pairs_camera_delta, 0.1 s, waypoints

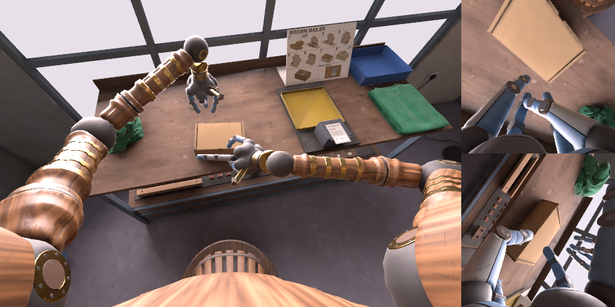R -2 -2 848, -54 -12 83, -1 -99 -15, 37, tips 0 -28 179, 146 0 157, 0 28 179, -146 0 157. L -115 -202 911, 0 52 86, 1 86 -51, 0, tips 0 -28 160, 32 -5 189, -1 -37 190, -32 -3 189. Base. Head -2 59. Camera 862, 0 -52 -86

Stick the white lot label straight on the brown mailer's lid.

R: position x=+0 y=+0 z=+0 rotation rx=+0.2 ry=+0.3 rz=+0.1 grip=+1 thumb thumb_x=+0 thumb_y=+0 thumb_z=+0 index index_x=+0 index_y=+0 index_z=+0 middle middle_x=+0 middle_y=+0 middle_z=+0 ring ring_x=+1 ring_y=+0 ring_z=+0 | L: position x=+0 y=+0 z=+0 rotation rx=+0.0 ry=+0.4 rz=+0.6 thumb thumb_x=+0 thumb_y=-1 thumb_z=-2 index index_x=+1 index_y=+0 index_z=+1 middle middle_x=+0 middle_y=+2 middle_z=+0 ring ring_x=+0 ring_y=+0 ring_z=+1 | base forward=-1 left=-1 turn_left=-0.1
